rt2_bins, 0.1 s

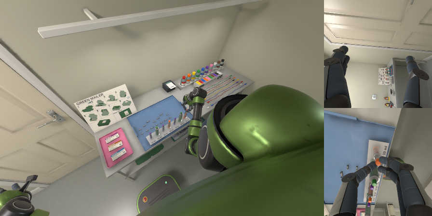R 456 -532 156, -6 -2 -100, -96 -27 7, 3, tips 0 -12 145, 12 11 147, -12 6 145. L 467 482 388, 83 56 0, 0 0 -100, 126, tips 0 75 145, 12 -74 147, -12 -74 147. Base. Head -33 52. Camera 96 -42 899, 52 -34 -78, -55 -84 0

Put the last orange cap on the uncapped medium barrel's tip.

0 128 128 127 128 127 128 255 128 128 128 128 128 128 128 128 128 128 128 128 128 128 128 0 128 128 128 128 128 128 128 128 128 128 128 128 128 128
